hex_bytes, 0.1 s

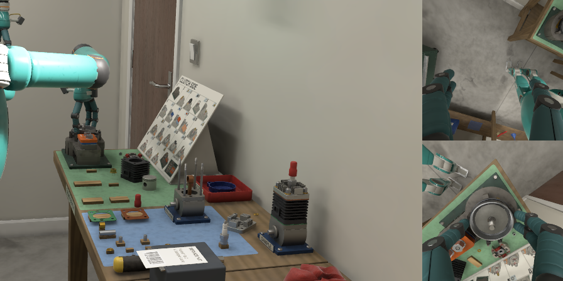R -389 445 2028, 2 100 2, 28 -2 96, 78, tips 0 -50 146, 12 45 147, -12 46 146. L -700 241 2163, 0 100 0, 63 0 -77, 126, tips 0 75 145, 12 -74 147, -12 -74 147. Base. Camera 544, 1 22 97, 100 -6 0

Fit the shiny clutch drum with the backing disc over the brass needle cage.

80080080080080080055180081D801800800800800800800800800800800800800000800800800800800800800800800800800800
